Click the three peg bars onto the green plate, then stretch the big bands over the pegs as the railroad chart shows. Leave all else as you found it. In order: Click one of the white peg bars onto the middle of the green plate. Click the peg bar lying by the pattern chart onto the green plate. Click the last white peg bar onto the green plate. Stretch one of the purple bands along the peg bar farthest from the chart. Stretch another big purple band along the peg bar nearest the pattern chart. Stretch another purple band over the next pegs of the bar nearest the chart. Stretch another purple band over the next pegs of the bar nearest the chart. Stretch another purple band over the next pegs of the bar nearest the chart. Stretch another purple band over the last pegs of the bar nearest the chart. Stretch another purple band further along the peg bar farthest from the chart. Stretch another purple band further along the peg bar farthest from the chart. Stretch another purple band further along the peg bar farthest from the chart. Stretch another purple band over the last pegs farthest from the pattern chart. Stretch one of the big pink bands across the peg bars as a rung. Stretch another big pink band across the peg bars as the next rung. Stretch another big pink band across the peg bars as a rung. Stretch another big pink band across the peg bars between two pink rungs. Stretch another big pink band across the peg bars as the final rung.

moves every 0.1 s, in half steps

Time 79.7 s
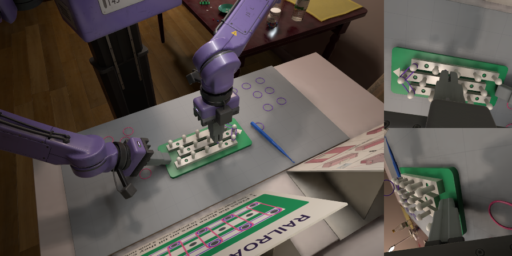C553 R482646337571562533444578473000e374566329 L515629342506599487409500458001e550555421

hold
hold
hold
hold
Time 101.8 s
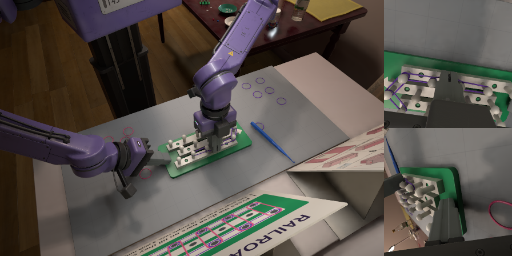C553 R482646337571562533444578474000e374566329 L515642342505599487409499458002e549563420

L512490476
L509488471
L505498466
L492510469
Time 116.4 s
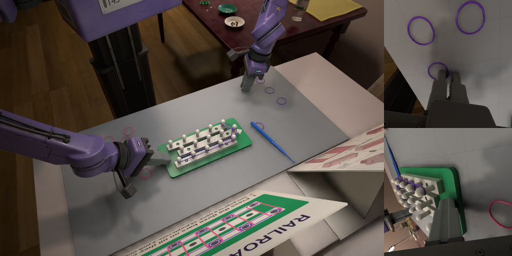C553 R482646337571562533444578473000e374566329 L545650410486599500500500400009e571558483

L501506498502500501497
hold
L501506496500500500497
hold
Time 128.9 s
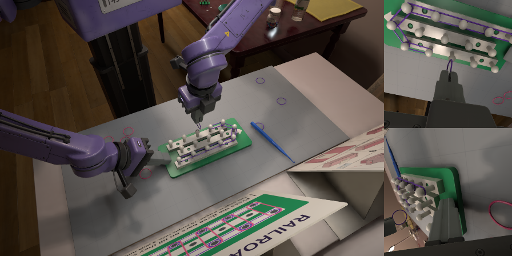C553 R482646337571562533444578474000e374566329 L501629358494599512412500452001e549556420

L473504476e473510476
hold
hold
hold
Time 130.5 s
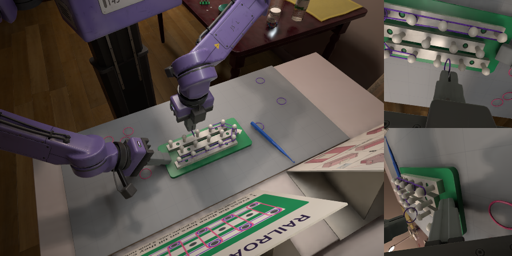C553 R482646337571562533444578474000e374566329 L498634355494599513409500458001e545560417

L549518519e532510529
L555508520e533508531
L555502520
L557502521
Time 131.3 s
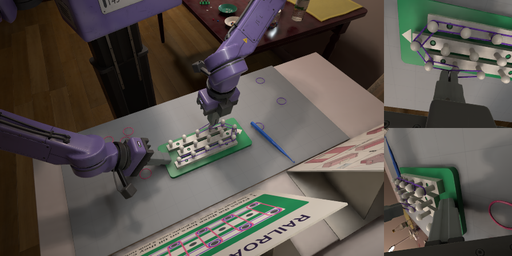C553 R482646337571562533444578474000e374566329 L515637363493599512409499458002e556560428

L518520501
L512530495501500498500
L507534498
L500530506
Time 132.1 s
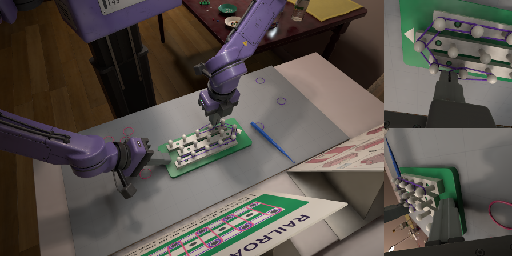C553 R482646337571562533444578474000e374566329 L515640366494599512409500458002e557562430

L474510506
L469514494
L474512489
hold
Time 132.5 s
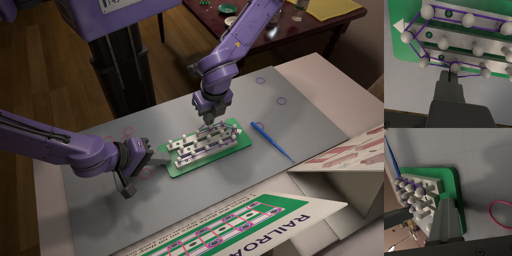C553 R482646337571562533444578474000e374566329 L510641366495599512409500458002e555563428

hold
hold
L498502499501500502510
L498502499501500502508
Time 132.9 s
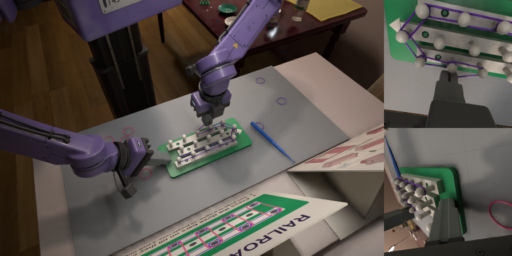C553 R482646337571562533444578474000e374566329 L510642366495599512409500458011e555563427

hold
hold
L503500497
L503484497
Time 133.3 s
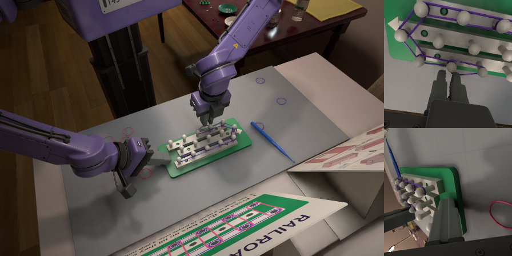C553 R482646337571562533444578474000e374566329 L510641366494599513409500458009e555563427

L504464499500498500500
L515440506501488498500e517462515
L531432514501476498500e529456532
L559452526499464498500e540468554
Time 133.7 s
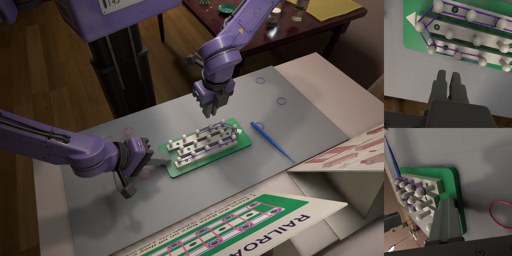C553 R482646337571562533444578474000e374566329 L512632368494599511413500450009e557557429

L583482538498456499500e546482570
L598508546500452500500e548494585
L603520550500450500500e543502588
L603524550500452500500
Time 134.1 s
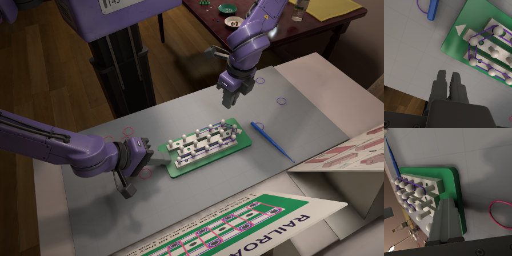C553 R482646337571562533444578473000e374566329 L528632376491599508430500428009e565555443

L601524549500452500500
L601524549500452500500e526500583
L603522550500450500500e521502580
L603522550500450500500e516508581
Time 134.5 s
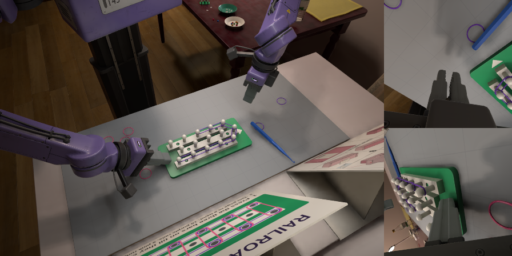C553 R482646337571562533444578474000e374566329 L545636384489599505453499412009e570555457

L603524550502450501500e511510575
L603524550502450501500
L601524549501452502500
L596528546501454502500
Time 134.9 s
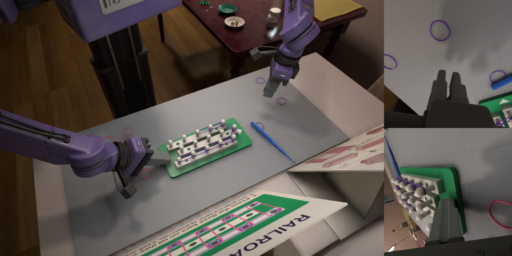C553 R482646337571562533444578474000e374566329 L562640393487599502480500402009e572557469

L584534541501456502500
L565544529502466501500
L541550517502478501500e498522508
L521546507500490500500
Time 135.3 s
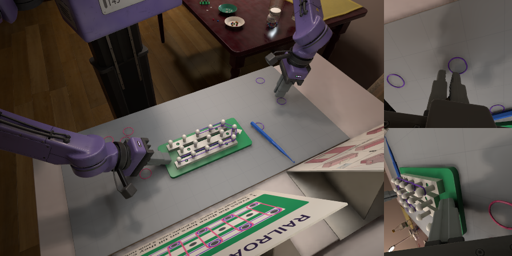C553 R482646337571562533444578473000e374566329 L572646399486599500499500400009e572558474

L508538500
L502524499
hold
hold
hold
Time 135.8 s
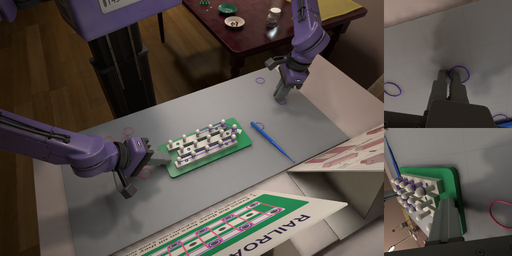C553 R482646337571562533444578473000e374566329 L572650399486599500500500400009e571560474

L502504499502500501497
hold
L501504496500500500497
hold
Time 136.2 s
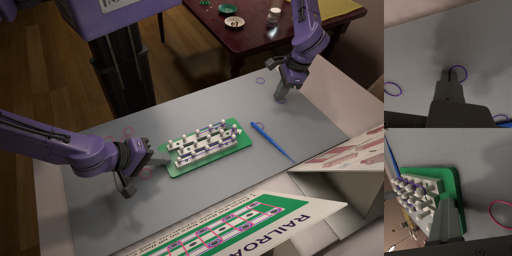C553 R482646338571562533444578473000e374566329 L572650399486599500500500400001e571560474

hold
hold
L502494494499500502505
L501478488
L502464478
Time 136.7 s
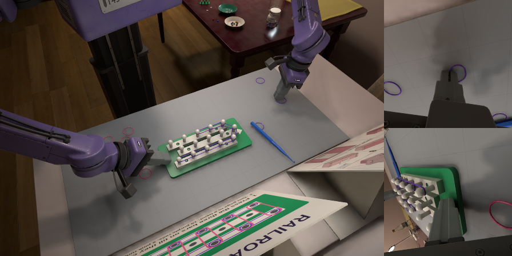C553 R482646337571562533444578474000e374566329 L572649398486599500500500400001e571560474

L502462468
L503460457502500501500
L501452447
L484444444501508498500e499482463
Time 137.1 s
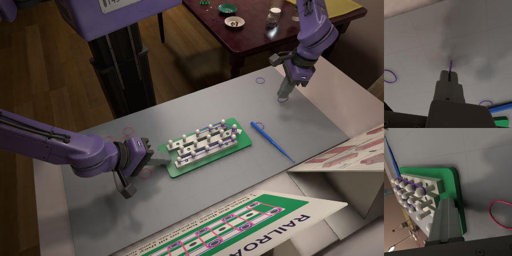C553 R482646338571562533444578473000e374566329 L572642392486599500500500400001e572557470

L451442444501522498500e498484460
L417446447501536498500e497484458
L394448446501544498500e493480447
L382458445501546498500e489482437
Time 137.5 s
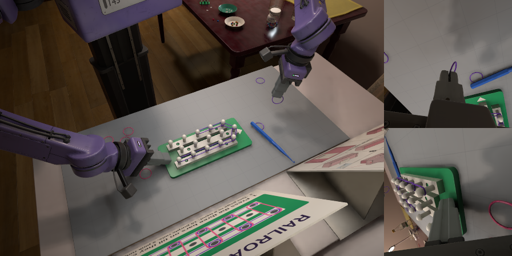C553 R482646338571562533444578473000e374566329 L561632384488599502484500401001e571554463

L377468441501548498500e484486426
L375482441500548500500e479494420
L375494441500548500500e472500410
L373502440500548500500e465506406
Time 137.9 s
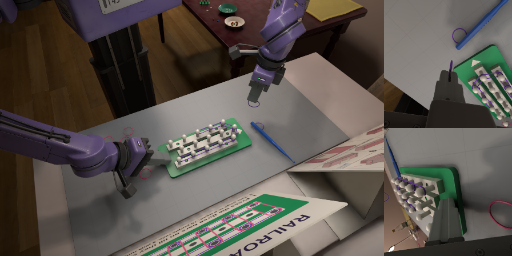C553 R482646338571562533444578473000e374566329 L540627374490599505457500410001e568552449

L373506440500548500500e455508402
L373508440499548502500e447510401
L373508440501548502500e439510401
L373508440501548502500e430516403
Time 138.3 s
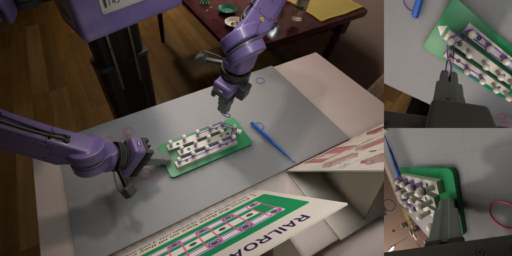C553 R482646338571562533444578473000e374566329 L519628364492599509433501425001e560554432

L373506440501548502500e419518405
L378506444499546502500e417520414
L389504448499542502500e420518427
L410506456499536502500e430516445
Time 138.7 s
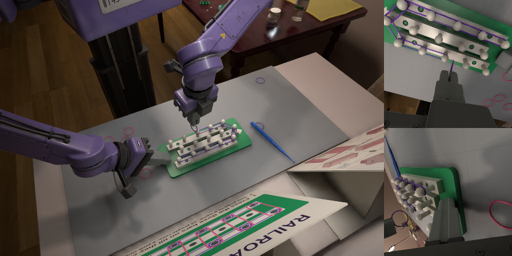C553 R482646338571562533444578474000e374566329 L498629355494599512416501446001e546557417

L432506466499528502500e443514458
L457504474499518502500
L479502486
hold
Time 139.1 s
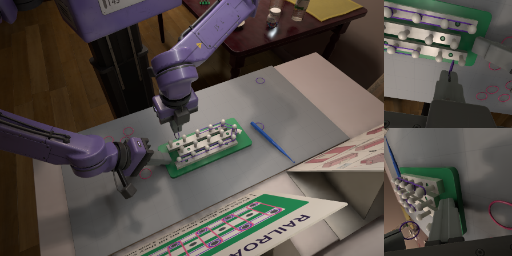C553 R482646337571562533444578474000e374566329 L488629351494599512409500458001e538558411

hold
hold
hold
L501526496502500501500
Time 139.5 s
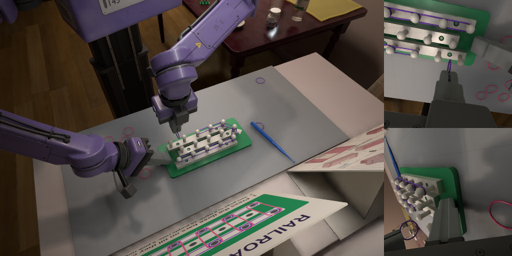C553 R482646338571562533444578474000e374566329 L488629351494599512409500458001e538558411

L504548499
L519552507e505530505
L536536513e523520516
L549518519e535510524
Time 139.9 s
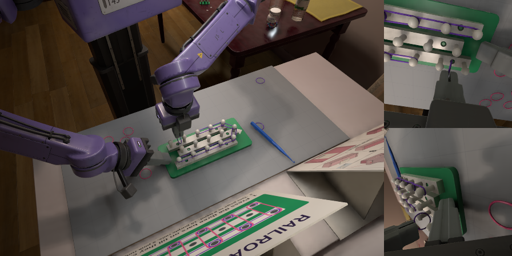C553 R482646337571562533444578474000e374566329 L490636352494599513409500458001e539562412

L552508522e539502527
L555504520e540496529
L557502521e539496531
L558500521e538496530
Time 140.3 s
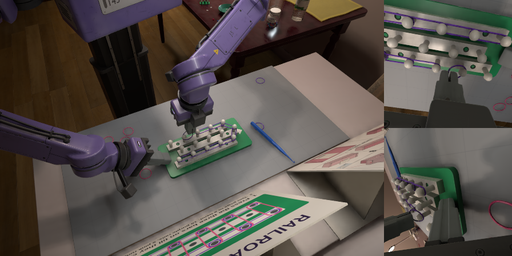C553 R482646338571562533444578474000e374566329 L499637356494599512409500458001e545562417

L558500523e538500535
L545504518e528498526
L530510510e516504517
L518520501
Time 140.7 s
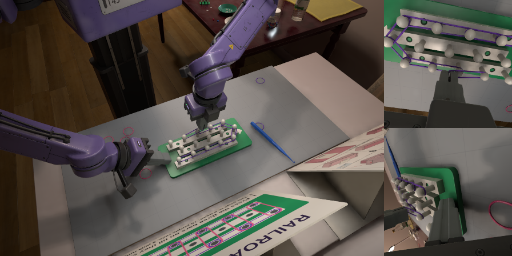C553 R482646338571562533444578474000e374566329 L506637359494599512409499458002e551562422

L512530495
L506534500
L500530506
L496510514
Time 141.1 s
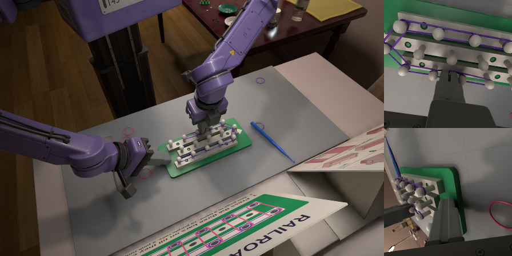C553 R482646338571562533444578474000e374566329 L507641359494599513409500458002e550564422

L493492519
L489490520
L483500518
L474510506e490508491
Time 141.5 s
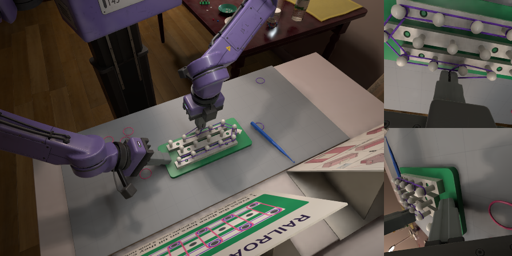C553 R482646338571562533444578474000e374566329 L504640362494599512409499458002e552562423

L469514494e478512480
L474510489e478512480
hold
L495504497
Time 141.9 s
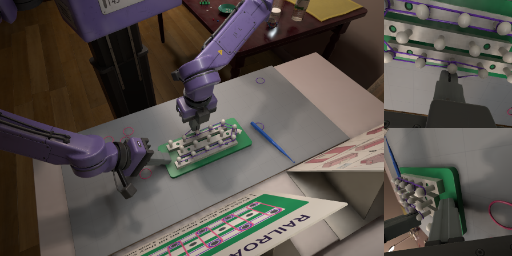C553 R482646338571562533444578474000e374566329 L500642361494599513409500458002e549564421

hold
hold
L498504499502500501510
L498502499502500501508
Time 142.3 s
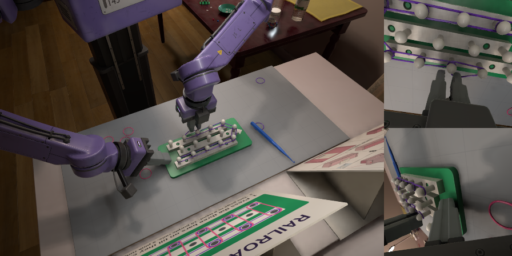C553 R482646338571562533444578474000e374566329 L500642361494599513409500458012e549564421

L501502498
hold
L502494499
L501478498
L505454503500494500500
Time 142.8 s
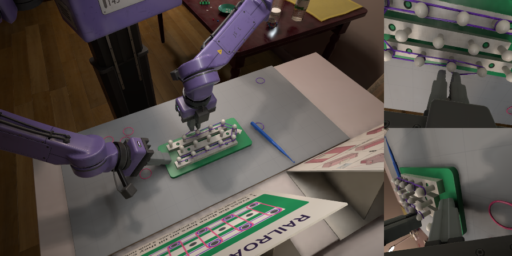C553 R482646338571562533444578474000e374566329 L500641362494599513409500458009e549563421

L515432512500486500500e524460519
L535436532500474500500
L560462557500464500500
L579494578500458500500e571478591
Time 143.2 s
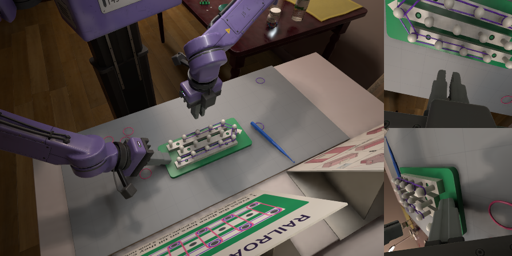C553 R482646338571562533444578474000e374566329 L504631366493599511415500447009e555556427

L589512587501454498500e571488607
L590520592501454498500e563496614
L588520591500454500500e556496620
L588522591500454500500e546500626
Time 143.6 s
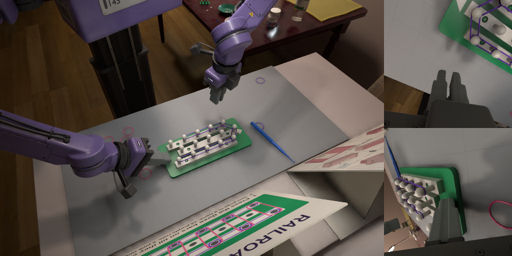C553 R482646338571562533444578474000e374566329 L519633382491599508432500427009e566555445

L590522592500454500500e537502629
L590522592502452501500e526506631
L590524592502454501500
L588522591502454501500
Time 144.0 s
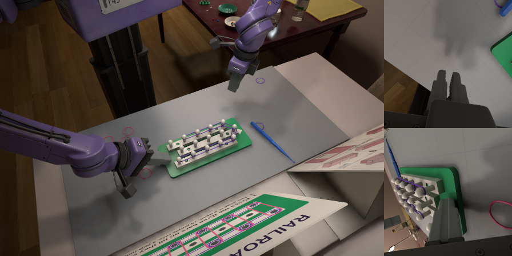C553 R482646338571562533444578474000e374566329 L534636397489599505455499411009e572555467

L590522592502454501500
L588520589501454502500
L587520587501456502500
L579524578501458502500
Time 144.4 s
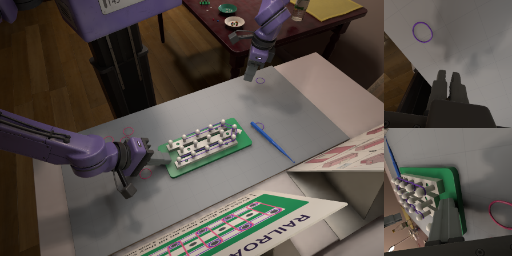C553 R482646338571562533444578473000e374566329 L548639413487599502480499402009e570555489

L569530570502462501500
L553538551502470501500
L535546534502482501500
L519546515502490501500e497514503
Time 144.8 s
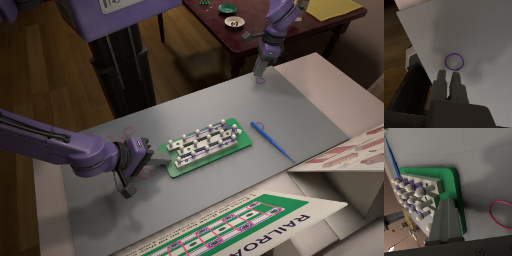C553 R482646338571562533444578473000e374566329 L558645423486599500499499400009e567556500

L509540504e501514496
L502528499
hold
hold
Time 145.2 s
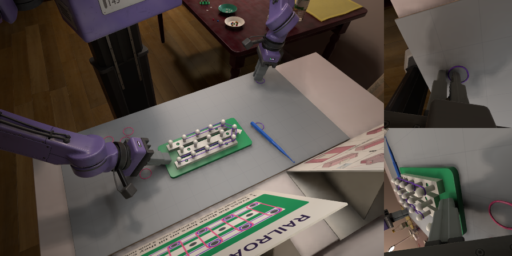C553 R482646338571562533444578473000e374566329 L559650424486599500500500400009e567558499

hold
L501506496499500502497
hold
L501506496499500502497
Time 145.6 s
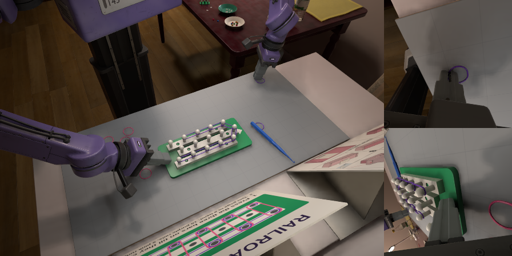C553 R482646338571562533444578473000e374566329 L559650425486599500501500400003e567558499

hold
hold
hold
L501502496
L503488490500500500505
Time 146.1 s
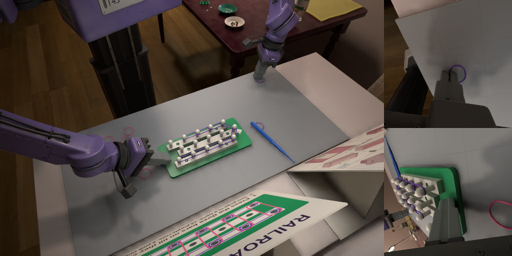C553 R482646338571562533444578473000e374566329 L559650425486599500501500400001e567558499

L502472484
L501462471
L501460463
L500454452
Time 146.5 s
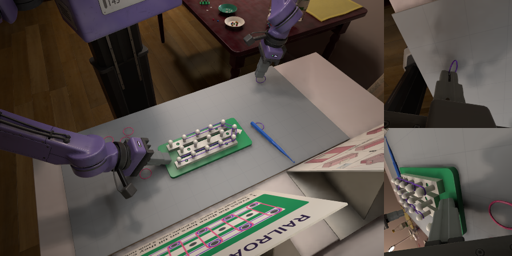C553 R482646338571562533444578473000e374566329 L559644420486599500501500400002e567557498

L498446444502502501500
L472444433500514500500
L443448425500526500500e516484430
L416452418501536498500e521488412
